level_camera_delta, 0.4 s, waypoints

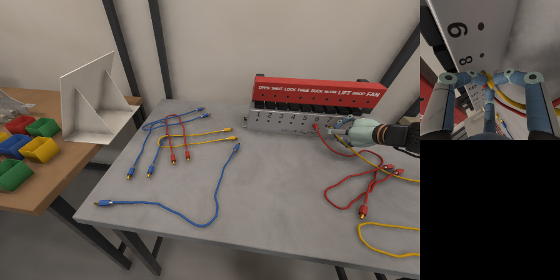R 459 395 506, -22 54 81, -51 65 -57, 13, tips 0 -13 131, 14 6 131, -13 7 131. Base. Camera 1318, 0 66 75, 100 0 0

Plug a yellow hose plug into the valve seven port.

R495502507500500500487t500501500i485499491m513494490 B500500500
